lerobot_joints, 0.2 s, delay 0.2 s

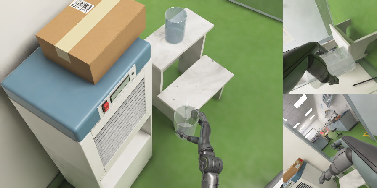R joints 81 30 82 76 -76 75, 722 -61 724, -12 97 -19, 99 12 2, 114, tips 18 -13 147, 25 124 148, 5 125 149, -15 125 145, -33 123 122. L joints -13 37 128 7 -34 -50, 545 469 96, 78 57 -26, -60 80 0, 97, tips 17 -1 149, 25 -115 151, 5 -116 149, -15 -117 145, -33 -120 124. Torso joints 198. Camera -106 766 1447, 53 -8 -84, -19 -98 -3
{"right_j1.pos": 81.1, "right_j2.pos": 30.3, "right_j3.pos": 81.9, "right_j4.pos": 75.7, "right_j5.pos": -76.3, "right_j6.pos": 75.1, "right_grip.pos": 100, "right_thumb_x.pos": 17.7, "right_thumb_y.pos": -12.6, "right_thumb_z.pos": 147.0, "right_index_x.pos": 25.1, "right_index_y.pos": 124.1, "right_index_z.pos": 148.4, "right_middle_x.pos": 4.7, "right_middle_y.pos": 124.6, "right_middle_z.pos": 149.1, "right_ring_x.pos": -14.9, "right_ring_y.pos": 125.1, "right_ring_z.pos": 144.7, "right_little_x.pos": -33.4, "right_little_y.pos": 123.0, "right_little_z.pos": 122.4, "left_j1.pos": -13.4, "left_j2.pos": 36.9, "left_j3.pos": 127.6, "left_j4.pos": 6.7, "left_j5.pos": -33.8, "left_j6.pos": -49.9, "left_grip.pos": 85, "left_thumb_x.pos": 16.8, "left_thumb_y.pos": -1.1, "left_thumb_z.pos": 148.8, "left_index_x.pos": 24.9, "left_index_y.pos": -115.2, "left_index_z.pos": 150.5, "left_middle_x.pos": 4.9, "left_middle_y.pos": -116.0, "left_middle_z.pos": 149.5, "left_ring_x.pos": -14.7, "left_ring_y.pos": -116.5, "left_ring_z.pos": 144.7, "left_little_x.pos": -32.8, "left_little_y.pos": -119.6, "left_little_z.pos": 124.0, "t1.pos": 198.4}

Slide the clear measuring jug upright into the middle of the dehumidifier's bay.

{"right_j1.pos": 81.1, "right_j2.pos": 30.3, "right_j3.pos": 81.8, "right_j4.pos": 75.6, "right_j5.pos": -76.3, "right_j6.pos": 75.1, "right_grip.pos": 100, "right_thumb_x.pos": 17.7, "right_thumb_y.pos": -12.6, "right_thumb_z.pos": 147.0, "right_index_x.pos": 25.1, "right_index_y.pos": 124.1, "right_index_z.pos": 148.4, "right_middle_x.pos": 4.7, "right_middle_y.pos": 124.6, "right_middle_z.pos": 149.1, "right_ring_x.pos": -14.9, "right_ring_y.pos": 125.1, "right_ring_z.pos": 144.7, "right_little_x.pos": -33.4, "right_little_y.pos": 122.9, "right_little_z.pos": 122.4, "left_j1.pos": -25.8, "left_j2.pos": 42.6, "left_j3.pos": 132.7, "left_j4.pos": -20.9, "left_j5.pos": -39.5, "left_j6.pos": -18.8, "left_grip.pos": 71, "left_thumb_x.pos": 14.7, "left_thumb_y.pos": -37.8, "left_thumb_z.pos": 146.8, "left_index_x.pos": 25.3, "left_index_y.pos": -99.1, "left_index_z.pos": 152.7, "left_middle_x.pos": 5.4, "left_middle_y.pos": -105.9, "left_middle_z.pos": 149.5, "left_ring_x.pos": -14.9, "left_ring_y.pos": -108.9, "left_ring_z.pos": 145.2, "left_little_x.pos": -32.9, "left_little_y.pos": -119.2, "left_little_z.pos": 124.2, "t1.pos": 198.4}
